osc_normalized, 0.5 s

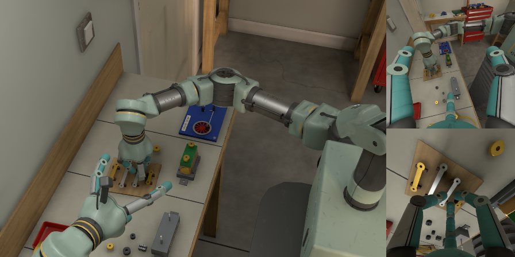R 578 -161 41, -1 0 -100, -100 -9 1, 16, tips 0 -16 146, 14 8 146, -14 8 146. L 474 93 340, -16 -93 -34, -91 0 42, 142, tips 0 82 147, 71 -41 147, -71 -41 147. Camera 202 615 1158, 18 -65 -74, -96 -27 1

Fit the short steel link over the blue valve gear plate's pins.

[0.003, -0.001, -0.051, 0.000, 0.000, 0.000, 0.77, 0.000, 0.000, 0.000, 0.000, 0.000, 0.000, 0.000, 0.000, 0.000, 0.000, 0.000, 0.000, 0.000, 0.000, 0.000, -1.00, 0.000, 0.000, 0.000, 0.000, 0.000, 0.000, 0.000, 0.000, 0.000]
